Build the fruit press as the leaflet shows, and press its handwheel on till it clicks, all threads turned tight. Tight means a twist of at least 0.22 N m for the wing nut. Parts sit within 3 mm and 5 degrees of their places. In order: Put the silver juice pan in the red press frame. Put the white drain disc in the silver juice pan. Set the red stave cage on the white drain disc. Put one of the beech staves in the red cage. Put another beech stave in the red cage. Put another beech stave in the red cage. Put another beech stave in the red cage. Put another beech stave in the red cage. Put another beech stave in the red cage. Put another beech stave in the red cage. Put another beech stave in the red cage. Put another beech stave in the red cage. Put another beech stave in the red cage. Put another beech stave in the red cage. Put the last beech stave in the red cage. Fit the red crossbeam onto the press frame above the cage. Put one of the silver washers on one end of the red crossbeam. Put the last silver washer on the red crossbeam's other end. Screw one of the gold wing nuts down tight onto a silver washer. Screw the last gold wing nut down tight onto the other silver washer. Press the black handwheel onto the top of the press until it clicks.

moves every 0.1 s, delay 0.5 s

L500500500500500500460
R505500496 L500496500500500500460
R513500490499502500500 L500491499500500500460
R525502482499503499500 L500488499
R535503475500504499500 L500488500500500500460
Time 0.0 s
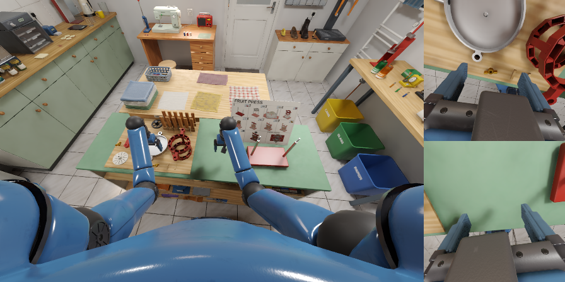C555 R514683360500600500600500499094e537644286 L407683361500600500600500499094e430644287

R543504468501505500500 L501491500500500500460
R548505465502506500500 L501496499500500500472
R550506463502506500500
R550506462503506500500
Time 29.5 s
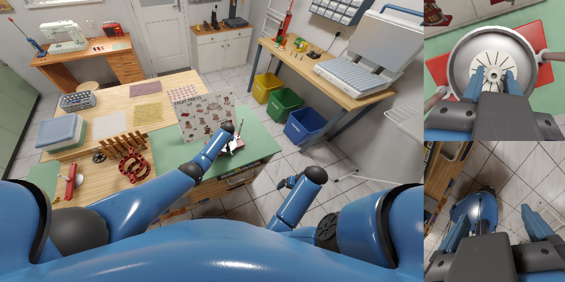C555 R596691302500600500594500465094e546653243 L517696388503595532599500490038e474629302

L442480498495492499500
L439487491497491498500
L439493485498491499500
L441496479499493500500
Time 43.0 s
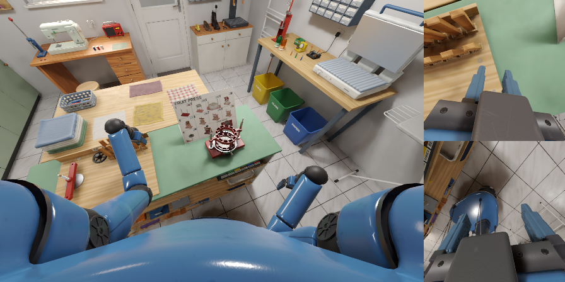C555 R596691302500600500594500465094e546653243 L392675369503596529600500491034e424644284

B508498500
B516495500
B523493500
B525492500
B522493500
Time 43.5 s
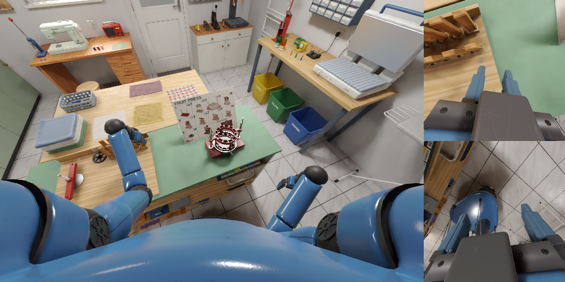C555 R596691302500600500594500465094e546653244 L392675369502595530600500492034e424644284

B514496500
hold
hold
hold
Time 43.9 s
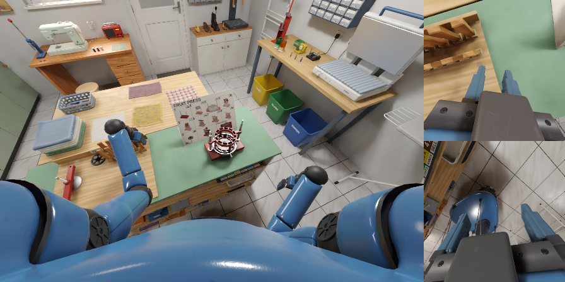C555 R596691302500600500594500465094e547653246 L392674369502595530600500492034e425645286

hold
hold
hold
hold
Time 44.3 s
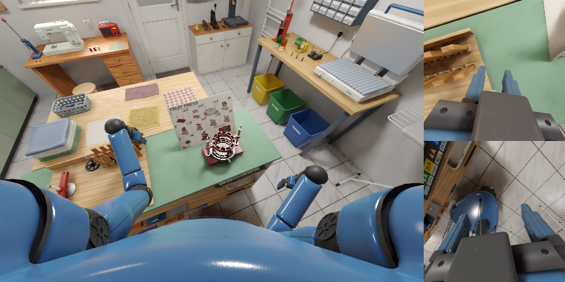C556 R596691301500600499594500465094e545653241 L392675368502596529600501491034e423644282

hold
hold
hold
L492495498500498500500
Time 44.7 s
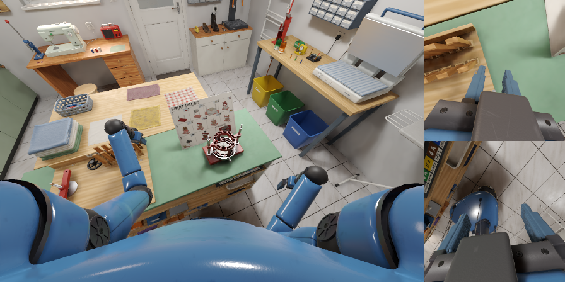C555 R596691302500600500594500465094e546653244 L392675369502595530600500492034e424645284

L482491497500495500500
L468490497500493500500
L455492496500491500500
L445494495500490499500
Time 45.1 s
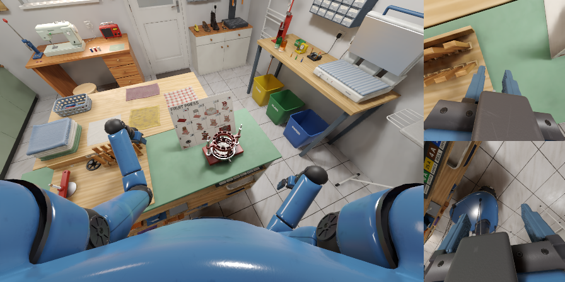C555 R596691302500600500594500465094e546653244 L392675369502595530600500491034e424644284

L440497494500489499500
L438499494500489500500
L438500494501489501500
L438500493502488501500
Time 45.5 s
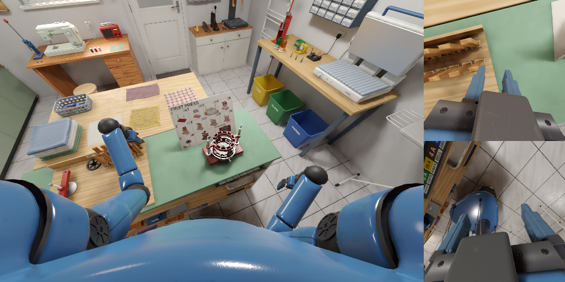C555 R596691302500600500594500465094e545653243 L384672367500595530600500498034e421643285

L440501492502488502500
L445504492502490502500
L453506493503491502500
L466506496502493501500
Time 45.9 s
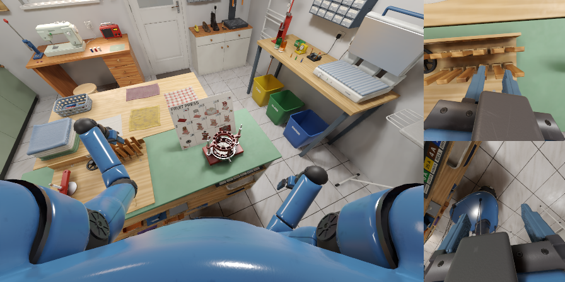C555 R596691302500600500594500465094e546653244 L359670366497596529599499514034e409637289

L480505499501496501500
L491502500
L498500500500499500500
hold
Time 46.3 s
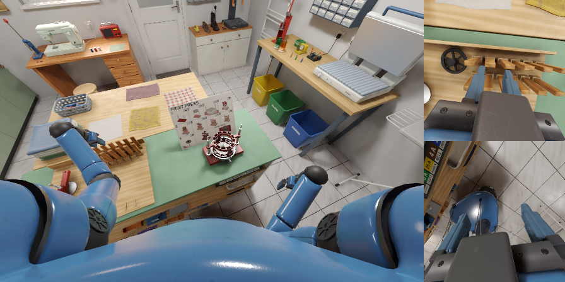C555 R596691302500600500594500465094e546653243 L330672362490594531595500532034e394627291

hold
hold
L500507501
L501514501
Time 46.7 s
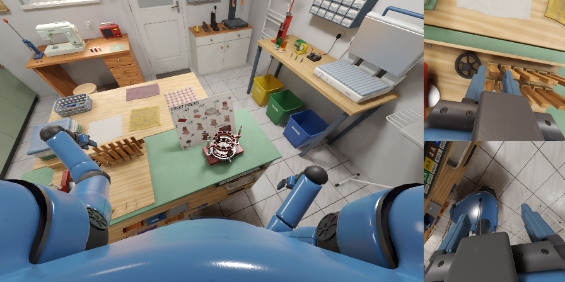C555 R596691302500600500594500465094e546653243 L322673361487594532593500537034e391625291

L501516501500501501500
L501514501500501501466
L501508501
hold
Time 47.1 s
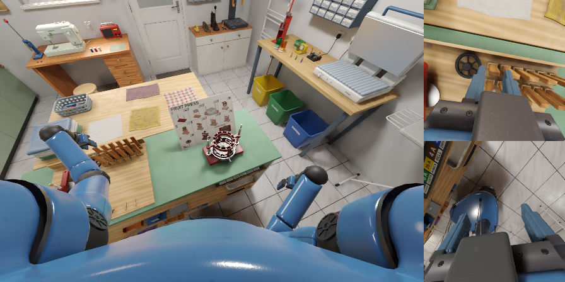C555 R596691302500600500594500465094e546653243 L322675361488594532593500537034e391625291

hold
hold
hold
L500498500
